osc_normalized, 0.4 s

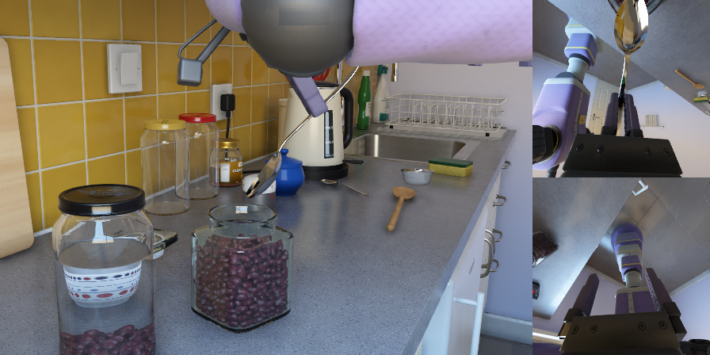R 326 37 290, 0 0 -100, 0 -100 0, 68. L 297 300 236, -9 -53 -85, 99 -17 0, 9. Camera -262 544 289, 92 -32 -22, -32 -95 2

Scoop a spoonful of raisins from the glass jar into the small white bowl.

[0.000, 0.000, 0.000, 0.000, 0.000, 0.000, -1.00, 0.040, 0.164, -0.142, -0.296, 0.057, -0.001, 1.00]
